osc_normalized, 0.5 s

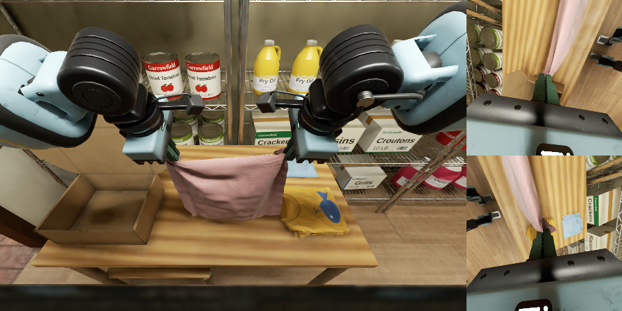R 390 -122 1170, 34 8 -94, 94 0 34, 2. L 390 132 1167, 34 -7 -94, -94 1 -35, 2. Base. Head 0 44. Camera 105 0 1439, 72 0 -69, 0 -100 0

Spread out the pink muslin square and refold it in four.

[0.000, 0.000, 0.000, 0.000, 0.000, 0.000, 0.91, 0.000, 0.000, 0.000, 0.000, 0.000, 0.000, 0.90, 0.000, 0.000, 0.000, 0.000, 0.000]
